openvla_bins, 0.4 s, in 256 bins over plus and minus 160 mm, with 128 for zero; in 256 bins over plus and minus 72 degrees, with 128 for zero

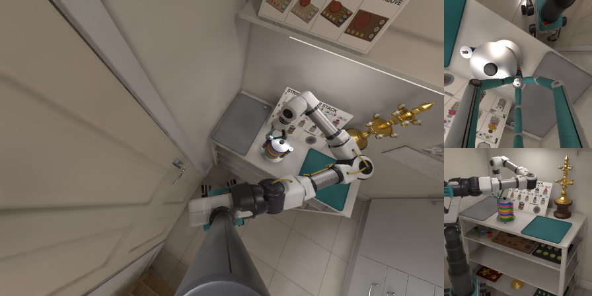R 303 -70 903, 0 33 94, -85 -50 18, 20, tips 0 -17 198, 14 9 199, -14 9 199. Base. Camera 1029, -1 -33 -94

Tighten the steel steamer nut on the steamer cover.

128 128 128 128 128 128 34 128 118 131 140 136 132 115 138 133 128 128 128
